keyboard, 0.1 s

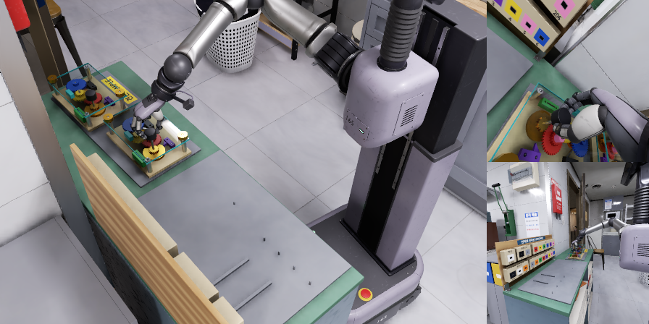R -253 950 985, -1 100 0, -92 -1 -38, 24, tips 13 22 104, 21 58 105, 5 58 105, -8 36 47. Base. Camera 1054, 0 74 68, 100 0 0

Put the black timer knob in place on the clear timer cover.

> f2 x15
